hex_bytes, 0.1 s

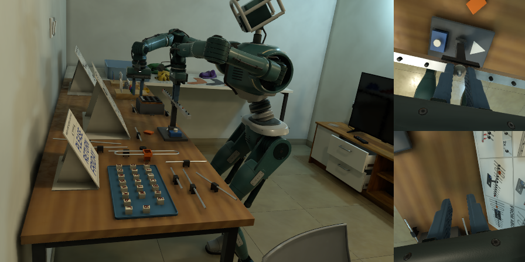R -249 355 1657, -1 100 1, -96 0 -29, 23. L -60 332 1530, 0 100 -1, -30 1 95, 18. Base. Camera 509, 3 30 95, 99 -11 0

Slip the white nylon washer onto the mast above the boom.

800800800800800800C99800800800800800800B1B800800800
